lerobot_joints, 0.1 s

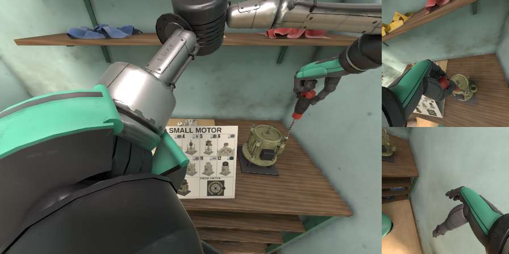R joints 113 105 -59 127 -72 99 -161, 259 -376 481, 0 0 -100, 99 14 0, 96, tips 15 -12 123, 21 106 124, 4 106 125, -13 107 122, -28 104 102. L joints 124 28 -113 87 82 -105 133, 541 195 395, 23 0 -97, -15 -99 -4, 14, tips 16 -26 124, 16 -66 125, 7 -45 63, -10 -43 56, -22 -42 51. Torso joints 416. Base. Head 57 39. Camera 50 72 586, 42 65 -63, 84 -55 -1
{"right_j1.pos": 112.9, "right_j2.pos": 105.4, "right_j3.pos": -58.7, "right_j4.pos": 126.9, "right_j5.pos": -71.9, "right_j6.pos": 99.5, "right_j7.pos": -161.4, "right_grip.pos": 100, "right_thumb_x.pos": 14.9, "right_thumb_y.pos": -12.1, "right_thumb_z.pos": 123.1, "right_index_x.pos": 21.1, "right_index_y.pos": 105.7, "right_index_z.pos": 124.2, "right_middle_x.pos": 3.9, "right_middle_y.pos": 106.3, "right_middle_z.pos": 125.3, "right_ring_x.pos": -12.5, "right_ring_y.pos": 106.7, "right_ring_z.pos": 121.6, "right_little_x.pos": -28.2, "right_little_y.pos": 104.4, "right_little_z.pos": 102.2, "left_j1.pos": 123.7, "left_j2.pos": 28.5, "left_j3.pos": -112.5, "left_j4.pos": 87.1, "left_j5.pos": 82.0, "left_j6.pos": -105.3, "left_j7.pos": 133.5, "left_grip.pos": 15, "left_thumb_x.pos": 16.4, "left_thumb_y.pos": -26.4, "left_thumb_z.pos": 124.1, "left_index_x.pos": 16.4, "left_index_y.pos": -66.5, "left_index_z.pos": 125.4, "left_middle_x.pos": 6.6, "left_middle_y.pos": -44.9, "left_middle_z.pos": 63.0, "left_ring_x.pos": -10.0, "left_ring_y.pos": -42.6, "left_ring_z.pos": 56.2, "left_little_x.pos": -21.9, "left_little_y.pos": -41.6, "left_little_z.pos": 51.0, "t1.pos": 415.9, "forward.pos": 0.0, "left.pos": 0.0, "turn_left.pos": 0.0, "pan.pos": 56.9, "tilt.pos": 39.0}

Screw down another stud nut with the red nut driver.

{"right_j1.pos": 113.0, "right_j2.pos": 105.4, "right_j3.pos": -58.7, "right_j4.pos": 127.0, "right_j5.pos": -71.9, "right_j6.pos": 99.5, "right_j7.pos": -161.3, "right_grip.pos": 100, "right_thumb_x.pos": 14.9, "right_thumb_y.pos": -12.0, "right_thumb_z.pos": 123.1, "right_index_x.pos": 21.1, "right_index_y.pos": 105.6, "right_index_z.pos": 124.3, "right_middle_x.pos": 3.9, "right_middle_y.pos": 106.3, "right_middle_z.pos": 125.3, "right_ring_x.pos": -12.6, "right_ring_y.pos": 106.7, "right_ring_z.pos": 121.6, "right_little_x.pos": -28.2, "right_little_y.pos": 104.3, "right_little_z.pos": 102.2, "left_j1.pos": 124.3, "left_j2.pos": 30.6, "left_j3.pos": -112.6, "left_j4.pos": 90.7, "left_j5.pos": 79.6, "left_j6.pos": -102.6, "left_j7.pos": 129.5, "left_grip.pos": 0, "left_thumb_x.pos": 20.7, "left_thumb_y.pos": -63.5, "left_thumb_z.pos": 107.7, "left_index_x.pos": 22.1, "left_index_y.pos": -28.8, "left_index_z.pos": 106.9, "left_middle_x.pos": 6.5, "left_middle_y.pos": -45.2, "left_middle_z.pos": 63.4, "left_ring_x.pos": -10.1, "left_ring_y.pos": -42.7, "left_ring_z.pos": 56.0, "left_little_x.pos": -21.5, "left_little_y.pos": -41.7, "left_little_z.pos": 50.9, "t1.pos": 415.9, "forward.pos": 0.0, "left.pos": 0.0, "turn_left.pos": 0.0, "pan.pos": 56.8, "tilt.pos": 39.0}
